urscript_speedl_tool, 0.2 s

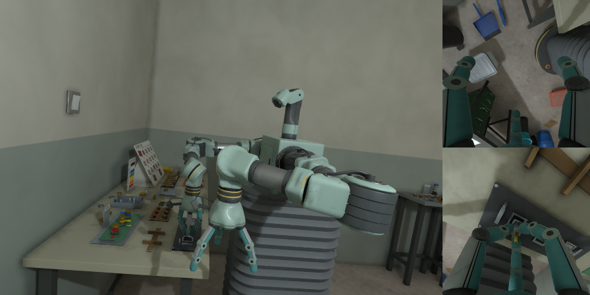R -80 441 920, 0 100 0, -6 0 100, 11, tips 0 -13 146, 12 7 145, -12 7 146. L 40 338 585, 0 100 0, -14 0 99, 142, tips 0 82 147, 71 -41 147, -71 -41 147. Base. Camera 488, 1 11 99, 99 -11 0

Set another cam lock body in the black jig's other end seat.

speedl(in_tool([0.000, 0.000, 0.014, 0.00, 0.00, 0.02]), a=5) # right
rq_move(233) # right
set_thumb([0.000, 0.000, 0.000]) # right
set_index([0.000, 0.000, 0.000]) # right
set_middle([0.000, 0.000, 0.000]) # right
speedl(in_tool([0.000, 0.000, 0.000, 0.00, 0.00, 0.00]), a=5) # left
rq_move(0) # left
set_thumb([0.000, 0.000, 0.000]) # left
set_index([0.000, 0.000, 0.000]) # left
set_middle([0.000, 0.000, 0.000]) # left
set_base([0.000, 0.000, 0.00])
